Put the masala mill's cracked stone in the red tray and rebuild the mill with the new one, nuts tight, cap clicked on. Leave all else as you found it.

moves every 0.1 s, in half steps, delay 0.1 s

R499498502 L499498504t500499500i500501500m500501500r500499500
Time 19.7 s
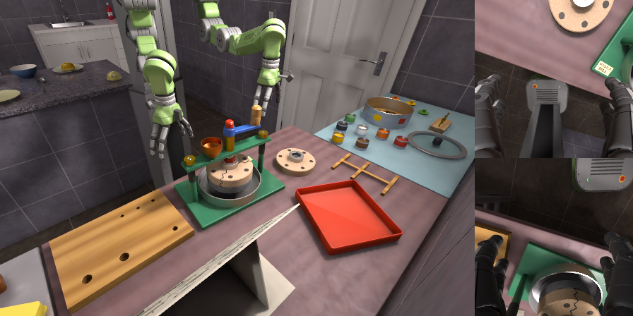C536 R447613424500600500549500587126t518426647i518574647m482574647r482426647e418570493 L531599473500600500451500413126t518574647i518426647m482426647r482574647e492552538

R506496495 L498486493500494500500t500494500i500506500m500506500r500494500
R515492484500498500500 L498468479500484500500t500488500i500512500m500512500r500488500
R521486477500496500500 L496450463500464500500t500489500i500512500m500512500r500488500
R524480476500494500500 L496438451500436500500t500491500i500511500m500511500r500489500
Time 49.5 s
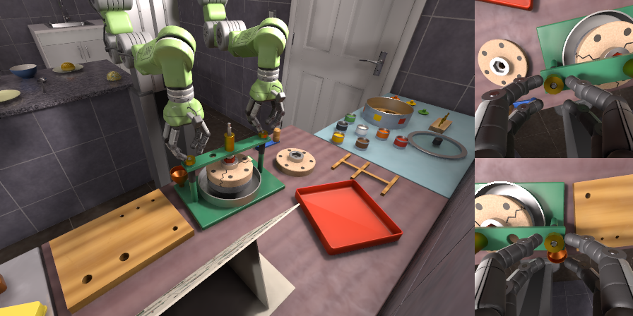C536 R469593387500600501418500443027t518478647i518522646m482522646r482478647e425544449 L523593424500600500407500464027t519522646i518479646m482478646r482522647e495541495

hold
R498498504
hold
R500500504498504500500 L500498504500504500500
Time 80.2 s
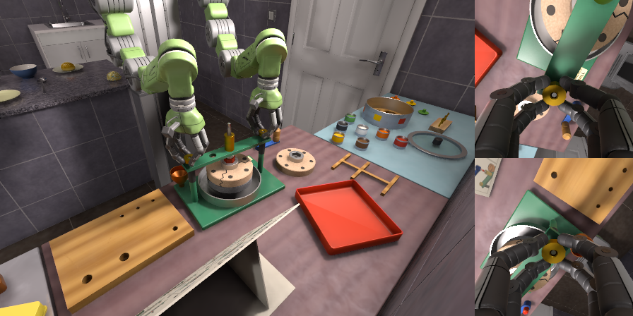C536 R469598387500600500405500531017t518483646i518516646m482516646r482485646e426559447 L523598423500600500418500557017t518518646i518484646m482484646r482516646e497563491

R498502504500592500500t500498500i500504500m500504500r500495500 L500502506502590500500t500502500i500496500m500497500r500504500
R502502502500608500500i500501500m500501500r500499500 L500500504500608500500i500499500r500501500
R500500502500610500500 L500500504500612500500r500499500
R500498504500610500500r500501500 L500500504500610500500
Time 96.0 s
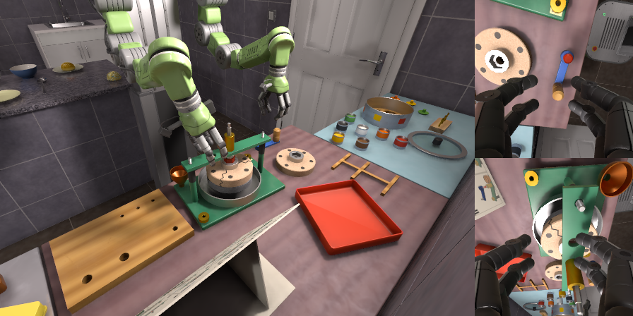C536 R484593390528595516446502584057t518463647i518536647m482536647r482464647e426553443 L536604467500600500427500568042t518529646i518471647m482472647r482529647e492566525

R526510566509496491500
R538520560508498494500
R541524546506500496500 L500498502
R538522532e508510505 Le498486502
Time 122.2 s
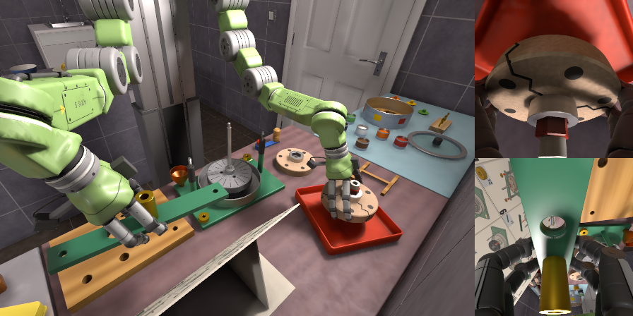C536 R462586321532592522444500583026t518478645i518520645m482527646r482474646e427539383 L584628376537590478553499585126t518577643i518421642m482420642r482578643e520569457

L496490504i502548508m502558507r502431503
Li502548508m502558507r502431503
Lt499471507i502548508m502558507r502431503
L498488504i502548508m502558507r502430503
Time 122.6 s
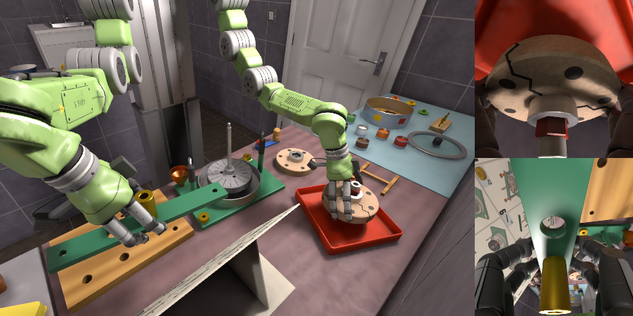C536 R462586321532592522444500583026t518478645i518520645m482527646r482474646e427539383 L584628376537590478553499585126t518577643i518421642m482420642r482578643e520569457

Li502548508m502558507r502430503
R497486508 L496486504i502547508m502558507r502430503
Li502547508m502558507r502430503
Li502547508m502558507r502430502
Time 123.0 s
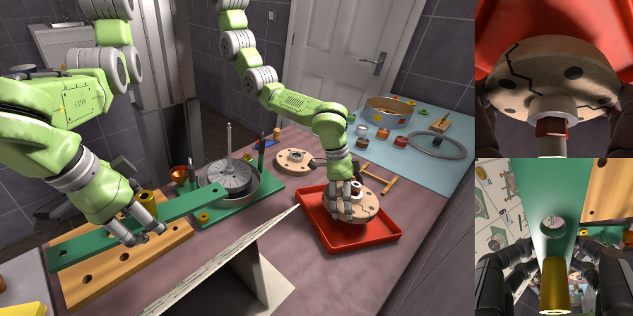C536 R462586321532592522444500583026t518478645i518520645m482527646r482474646e427539384 L584628376537590477553499585126t518577643i518421642m482420642r482578643e520569457

R496488506 Li502547508m502558507r502430502
Li502547508m502558507r502430502
L498494506i502547508m502558507r502430502
L499506508498500500500i502547508m502558507r502430502
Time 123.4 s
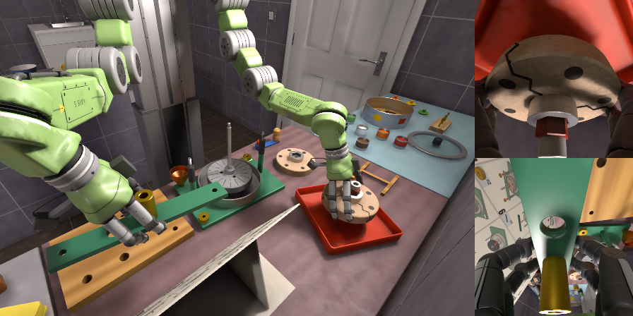C536 R462586321532592522444500583026t518478645i518520645m482527646r482474646e427539383 L584628376537590477553499585126t518577643i518421642m482420642r482578643e520569457

L499520510i502547508m502558507r502429502
L499532510i502547508m502558507r502429502
L496534506i502547508m502558507r502429502
L496528506i502547508m502558507r502429502
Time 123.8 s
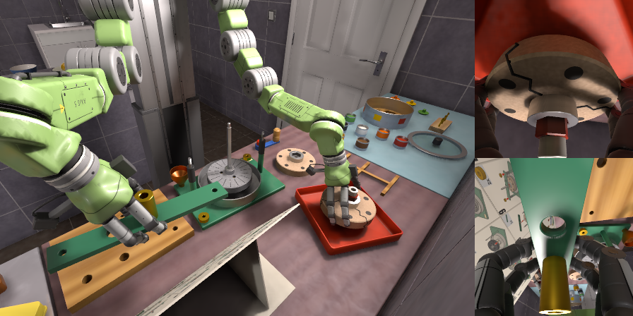C536 R462586321532592522444500583026t518478645i518520645m482527646r482474646e427539383 L584635376537590477553499585126t518577643i518421642m482420642r482578643e520570458

L496516504i502547508m502558507r502429502
L496510506i502547508m502558507r502429502
L496506506i502547508m502558507r502429502
L498498506i502547508m502558507r502429502
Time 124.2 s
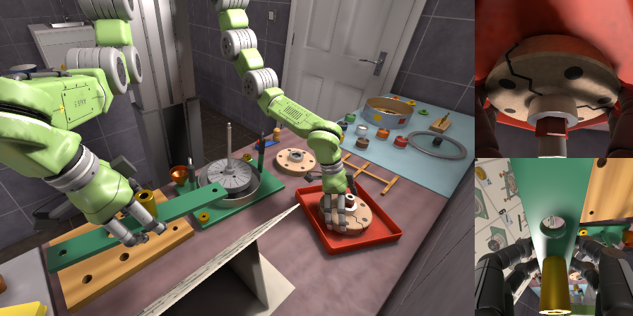C536 R462586321532592522444500583026t518478645i518520645m482527646r482474646e427539383 L583641376537590477553499585126t518577643i518421642m482420642r482578643e520571457

Li502547508m502558507r502429502
Li502547508m502558507r502428502
Lt498472507i502547508m502558507r502428502
L498498506t499482505i501530508m501538509r501453508
Lt500496502i500507503m500509504r500489504
L498496506t500501500i500499500m500499500r500501500
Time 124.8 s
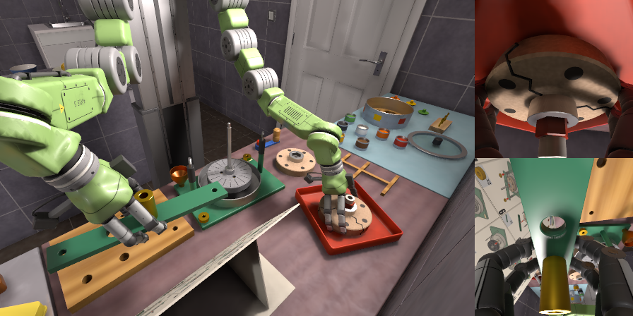C536 R462586321532592522444500583026t518478645i518520645m482527646r482474646e427539383 L584642376537590477553499585126t518578643i518421642m482419642r482578643e520571457

Lt500501499i500499499m500499499r500501499
Lt500501499i500499499m500499499r500501499
Lt500501499i500499499m500499499r500501499
Lt500509494i500492495m500493495r500507495
Lt500512492i500485492m500490493r500511492
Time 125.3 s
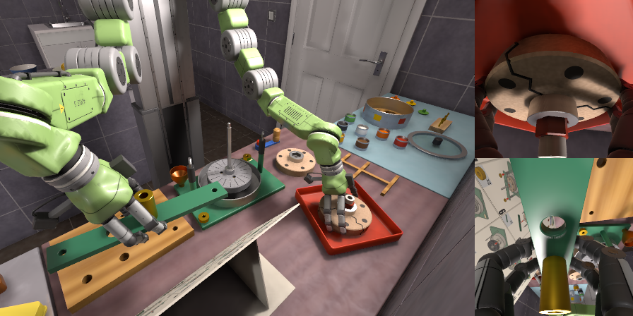C536 R462586321532592522444500583026t518478645i518520645m482527646r482474646e427539383 L584641376538590477553499585126t518580641i518417640m482416640r482582642e520571457

Lt500509495i500488494m500493495r500508495
Lt500504498i500495497m500497498
Li500502500r500501499
L498500506i500504502
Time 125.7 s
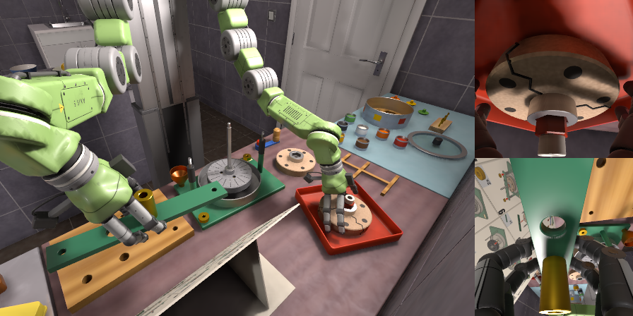C536 R462586321532592522444500583026t518478645i518520645m482527646r482474646e427539383 L584641376537590477553500585126t518592635i518405633m482408635r482591636e520571457

L498500506
Lr500501500
hold
L500498506
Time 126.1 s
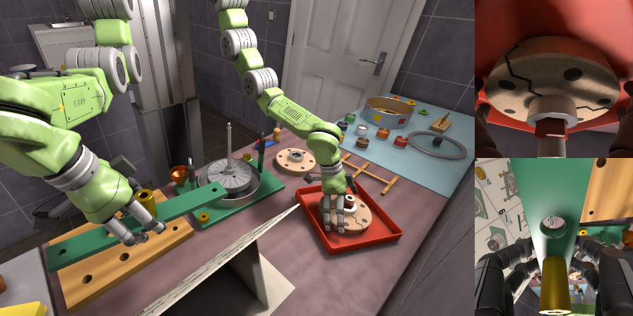C536 R462586321532592522444500583026t518478645i518520645m482527646r482474646e427539383 L583642376537590477553500585126t518592635i518408635m482408635r482592635e520571457

hold
L498484506
L498464506
L499450508
L495444516
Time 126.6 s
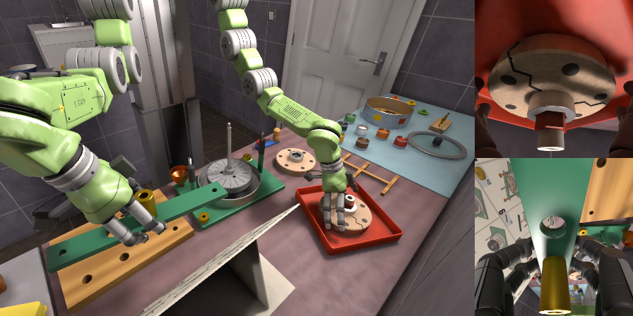C536 R462586321532592522444500583026t518478645i518520645m482527646r482474646e427539383 L583637377537590477553500585126t518592635i518409635m482408635r482592635e519571458

L488444535500496500500
L478448560500488500500
L471460578500480500500
L468472588500476500500
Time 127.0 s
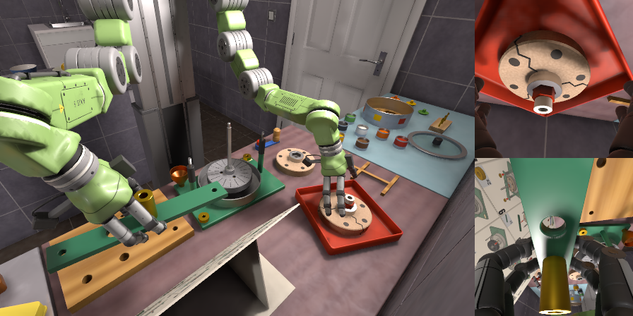C536 R462586321532592522444500583026t518478645i518520645m482527646r482474646e427539383 L580626385539590479548500587126t518592635i518409635m482408635r482592635e514575467

L466484592500474502500
L464494597502470502500
L464502597502466502500
L464508597502466502500
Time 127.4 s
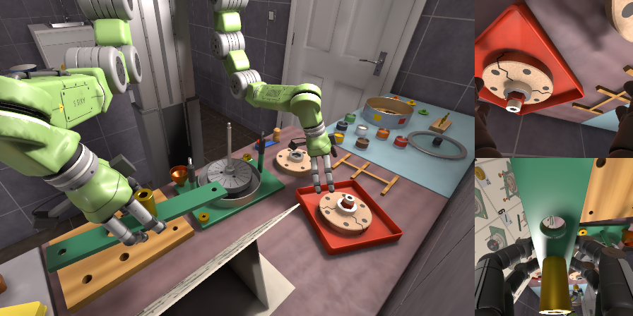C536 R462586321532592522444500583026t518478645i518520645m482527646r482474646e427539383 L573623402541590485533500594126t518592635i518409635m482408635r482592635e508579477

L464512599502468500500
L464518599500468500500
L466524596500472502500
L466528594502476502500
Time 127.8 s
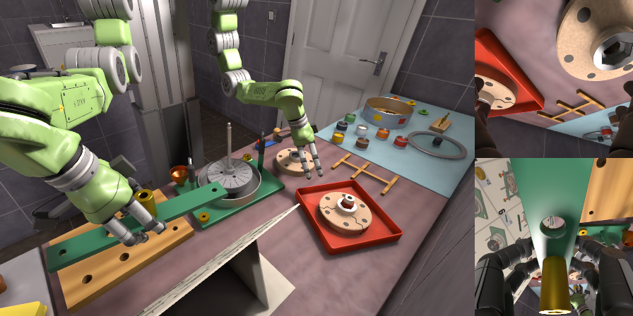C536 R462586321532592522444500583026t518478645i518520645m482527646r482474646e427539383 L565626425543590496507501600126t518592635i518409635m482408635r482592635e497583495

L471526582502482500500
L478522564500490500500
Rr501532485 L487514539
L495506518
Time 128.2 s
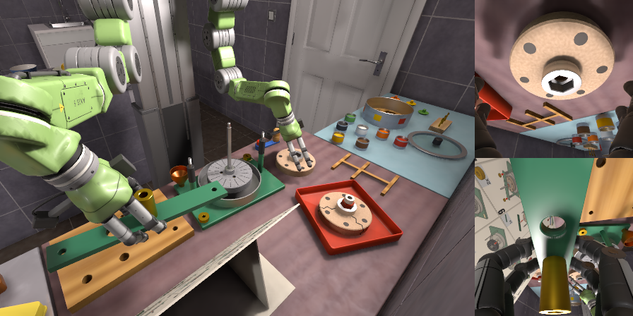C536 R462586321532592522444500583026t518478645i518520645m482527646r482474646e427539383 L559632440543590501497500600126t518592635i518409635m482408635r482592635e491584505

hold
hold
hold
hold
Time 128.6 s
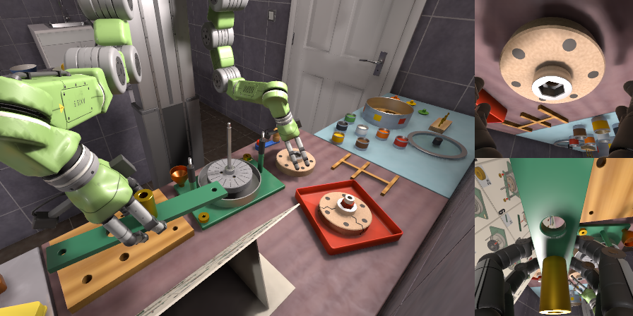C536 R462586321532592522444500583026t518478645i518520645m482527646r482474646e427539383 L559632441543590501496500600126t518592635i518409635m482408635r482592635e491584505

L498514502500498500500t500497502i500504503m500504503r500495503
L498530500t500496504i500505504m500505504r500495504
L498538500t500496503
L498540504t500498501i500504502m500504502r500496502
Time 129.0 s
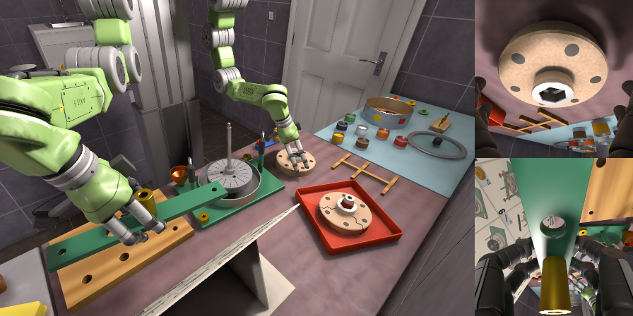C536 R462586321532592522444500583026t518478645i518520645m482527646r482474646e427539383 L559636441543590502495500600126t518589637i518412638m482412638r482588638e491585505

L500530504t500492504i500514507m500514507r500486507
L500520506t500499501i500501500m500501500r500499500
L500510506i500497499m500497499r500503499
L498506506i500494497m500494497r500506497
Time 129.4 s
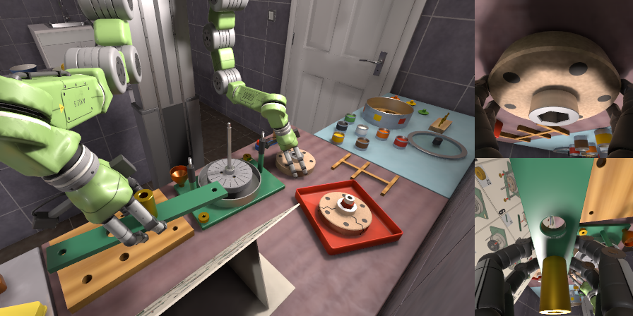C536 R462586321532592522444500583026t518478645i518520645m482527646r482474646e427539383 L559642440543590502495500600126t518583640i518418641m482419642r482581642e491586505

Lr500503498
Lr500501499
Li500501500
Li500501500
hold
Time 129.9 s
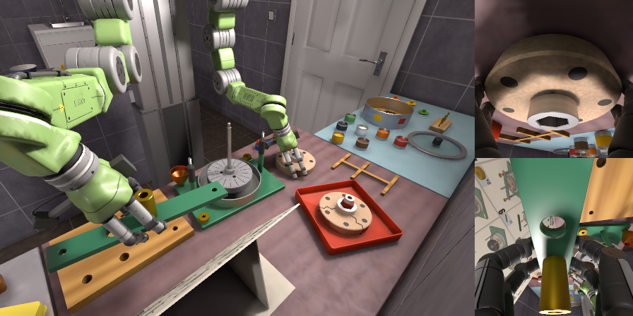C536 R462586321532592522444500583026t518478645i518520645m482527646r482474646e427539383 L559643441543590502496500600126t518586639i518414639m482413639r482587639e491586505

L500498504
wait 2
Lt500495503i500503502m500506503r500496503
L500500502
Lt500495503i500503502m500505503r500495503
L500500504t500502499i500503502r500495503
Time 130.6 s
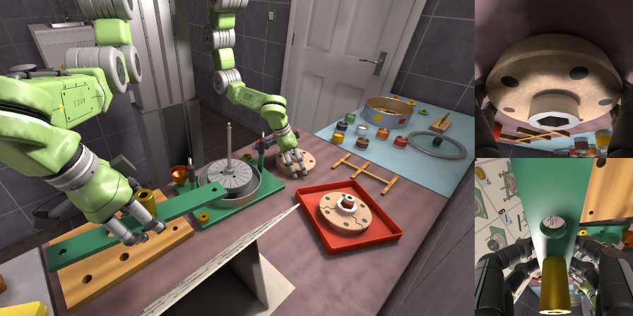C536 R462586321532592522444500583026t518478645i518520645m482527646r482474646e427539383 L559643440543590502496500600126t518583641i518416640m482417641r482584641e491586505

Lt500501499i500499499m500498499r500499500
Lt500488505i500518507m500518507r500481507
Lt500473509i500539510m500540510r500458510
Lt500464509i500555509m500556508r500441508
Li500551507m500555506
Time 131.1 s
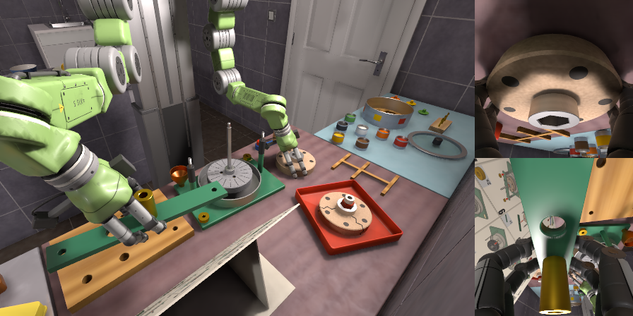C536 R461586321532592522444500583026t518478645i518520645m482527646r482474646e427539383 L559643440543590502496500600126t519578643i518422642m482421643r482579643e491586505

Lr500442506
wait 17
L500490504
L498478504
L500462504
L500446502
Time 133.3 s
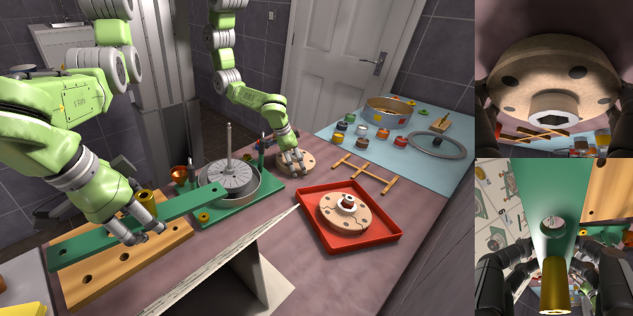C536 R462586321532592522444500583026t518478645i518520645m482527646r482474646e427539383 L559641440542591502496499600126t519578643i518422642m482421642r482579643e491586505

L494432498
L486414495500504500500
L479406491500512500500
L477406487500520498500
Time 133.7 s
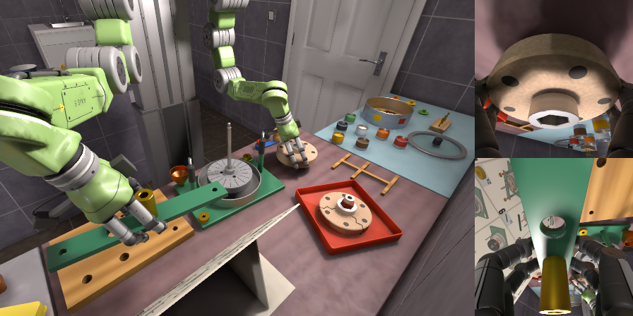C536 R462586321532592522444500583026t518478645i518520645m482527646r482474646e427539383 L557627439542591501498499600126t519578643i518422642m482421642r482579643e491583504

L473410486500524498500i501550507m501555506r501442506
L471410486500528500500
L465412484500532500500
L461414483500534500500
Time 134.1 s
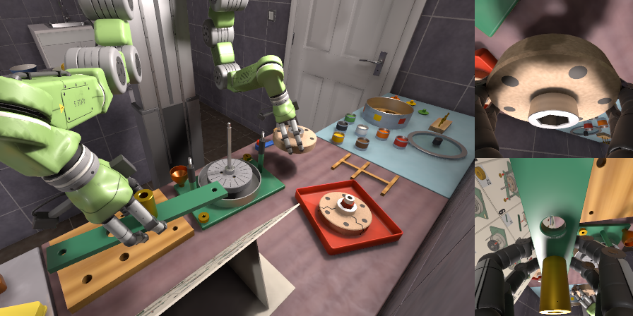C536 R462586321532592522444500583026t518478645i518520645m482527646r482474646e427539383 L551609435542591493517499598126t519578643i518422642m482421642r482579643e491579504

L457418483498534500500
L453420483498536500500
L453424483500536500500t498469507i501549507m501556506r501442506
L453426481500536500500i501549507m501556506r501442506
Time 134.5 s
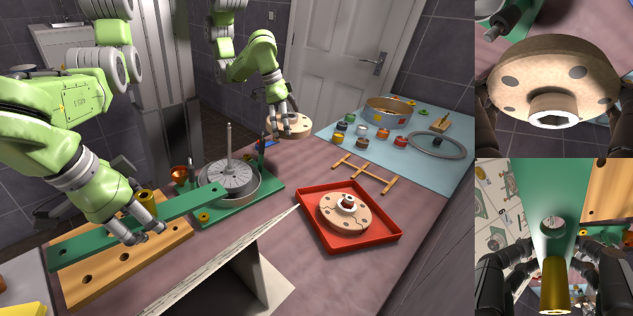C536 R462586321532592522444500583026t518478645i518520645m482527646r482474646e427539383 L542593430539590482542500591126t519578643i518422642m482421642r482579643e492573504

L451428481498536500500i501549507m501556506r501442506
L449432481498536500500i501549507m501556506r501442506
L451438483500532500500i501549507m501556506r501442506
L451444483500530500500i501549507m501556506r501442506
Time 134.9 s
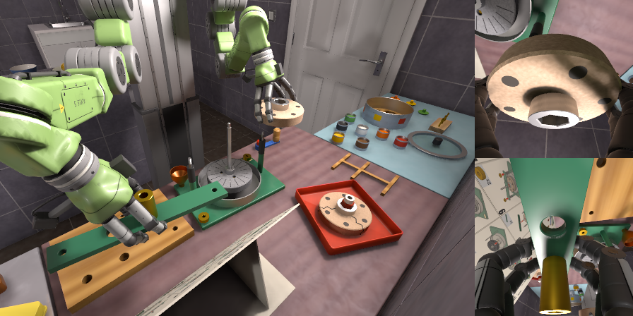C536 R462586321532592522444500583026t518478645i518520645m482527646r482474646e427539383 L531579425533590473565499576126t519578643i518422642m482421642r482579643e492567502

L449452481498528500500i501549507m501556506r501442506
L446458478498526500500i501549507m501556506r501442506
L444468478498526500500i502549507m501556506r502442506
L444476478498524500500i502549507m502556506r502442506
